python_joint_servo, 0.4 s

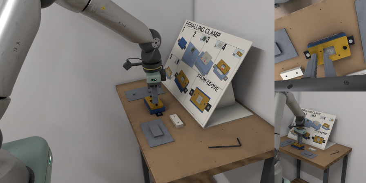R joints -34 35 -14 96 11 50 30, 537 222 51, 0 0 -100, 25 97 0, 13. Torso joints 488. Camera 332 -482 482, 17 86 -47, 96 -25 -11
arm.servo_j([-0.601, 0.615, -0.247, 1.679, 0.186, 0.867, 0.526])
arm.gripper.move(0.013)
torso.move(0.488)

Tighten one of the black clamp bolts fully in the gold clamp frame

arm.servo_j([-0.517, 0.610, -0.158, 1.702, 0.121, 0.837, 0.190])
